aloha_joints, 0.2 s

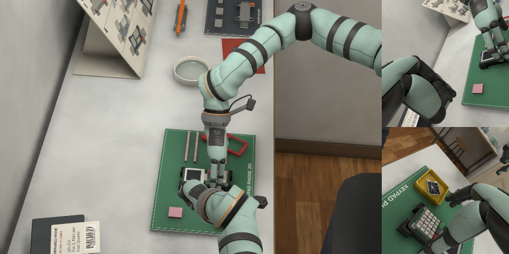R joints 77 52 -67 100 124 -68 -24, 468 -59 67, 0 0 -100, -15 99 0, 81, tips 13 -10 103, 17 89 104, 3 87 105. L joints 90 73 -80 128 66 -49 68, 490 104 143, 16 -13 -98, -76 62 -21, 0, tips 18 -37 68, 15 -38 104, 5 -37 63. Torso joints 205. Base. Camera 343 795 1185, 14 -65 -75, -97 -23 1
[1.575, 1.281, -1.401, 2.225, 1.143, -0.854, 1.187, 0.00, 0.018, -0.037, 0.068, 0.015, -0.038, 0.104, 0.005, -0.037, 0.063, 1.351, 0.913, -1.175, 1.744, 2.170, -1.187, -0.425, 1.00, 0.013, -0.010, 0.103, 0.017, 0.089, 0.104, 0.003, 0.087, 0.105, 0.205, 0.000, 0.000, 0.000]

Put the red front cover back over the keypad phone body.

[1.575, 1.281, -1.401, 2.226, 1.143, -0.855, 1.187, 0.00, 0.018, -0.037, 0.068, 0.015, -0.040, 0.104, 0.005, -0.037, 0.063, 1.351, 0.913, -1.175, 1.745, 2.170, -1.187, -0.424, 1.00, 0.013, -0.010, 0.103, 0.018, 0.089, 0.104, 0.003, 0.090, 0.105, 0.205, 0.000, 0.000, 0.000]
